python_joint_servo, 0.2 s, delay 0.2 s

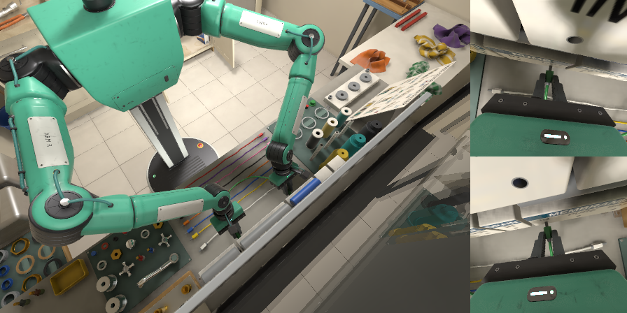R joints 89 13 -125 87 -127 53 -81, 676 -40 92, 51 -2 -86, -3 -100 0, 15. L joints 82 39 -113 93 -129 52 -105, 680 224 94, 46 1 -89, 1 -100 0, 15. Torso joints 785. Base. Camera 756 -107 923, -35 28 -89, 63 78 0
right.servo_j([1.555, 0.221, -2.186, 1.516, -2.223, 0.930, -1.410])
right.gripper.move(0.015)
left.servo_j([1.429, 0.682, -1.964, 1.628, -2.248, 0.904, -1.841])
left.gripper.move(0.015)
torso.move(0.785)
base.move(0.000, 0.000, 0.000)

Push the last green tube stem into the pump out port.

right.servo_j([1.549, 0.212, -2.182, 1.466, -2.200, 0.908, -1.451])
right.gripper.move(0.000)
left.servo_j([1.427, 0.660, -1.958, 1.576, -2.223, 0.886, -1.874])
left.gripper.move(0.000)
